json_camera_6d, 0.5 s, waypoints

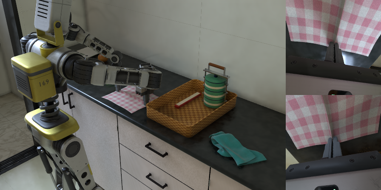R 19 45 1873, 2 87 49, 72 -35 59, 2. L -147 -35 2026, 2 87 49, -72 36 -60, 2. Base. Camera 962, -2 -87 -48
{"right": {"position": [0.019, 0.045, 1.873], "rotation": [-0.688, -0.340, 0.641, 0.725, -0.351, 0.593], "gripper": 0.002}, "left": {"position": [-0.147, -0.035, 2.026], "rotation": [0.696, 0.336, -0.635, -0.718, 0.355, -0.598], "gripper": 0.002}, "base": [0.000, 0.000, 0.000]}

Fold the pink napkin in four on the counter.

{"right": {"position": [0.025, -0.024, 1.857], "rotation": [-0.758, -0.300, 0.579, 0.651, -0.382, 0.655], "gripper": 0.005}, "left": {"position": [-0.158, -0.094, 1.993], "rotation": [0.763, 0.303, -0.571, -0.646, 0.381, -0.661], "gripper": 0.000}, "base": [0.000, 0.000, 0.000]}
